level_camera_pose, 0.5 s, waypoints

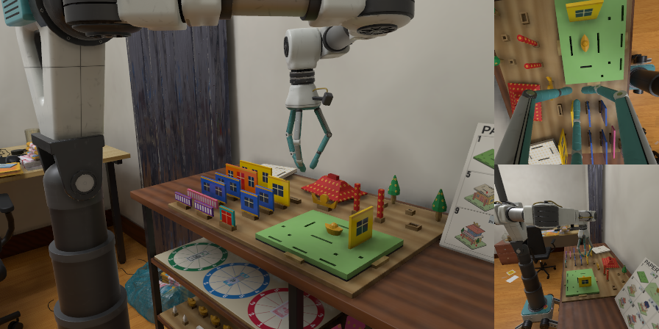R 137 267 968, 4 100 0, -100 4 -9, 23, tips 0 -17 199, 15 9 200, -15 9 200. Base. Camera 432, -1 26 97, 100 4 0
R534567492504600500400504491023t500500500i500500500m500500500 B500500500

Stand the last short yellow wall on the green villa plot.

R520571517503600503421504439023t500501500
